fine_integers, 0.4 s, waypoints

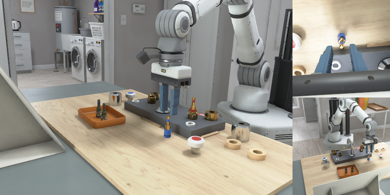R 545 360 896, -1 0 -100, 41 -91 0, 30. Camera 765 1055 1117, -21 -94 -26, -98 21 3
54504,35977,89556,30723,6547,-99,3044

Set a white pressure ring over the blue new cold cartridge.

54565,35940,86402,30774,6544,-147,3044
